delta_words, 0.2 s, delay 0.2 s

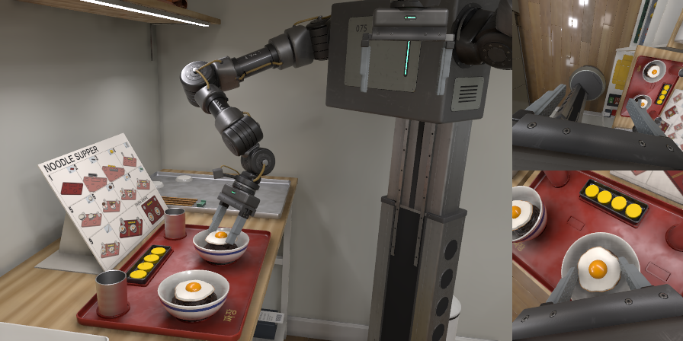R -78 449 1021, -42 85 -31, -59 0 81, 75. L 243 50 732, 0 100 0, -97 0 23, 110. Base. Camera 1324, 1 26 96, 100 -2 0

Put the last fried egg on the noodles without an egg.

R right 1 down 11 tipaway 0 open 15 L right 0 B500500500
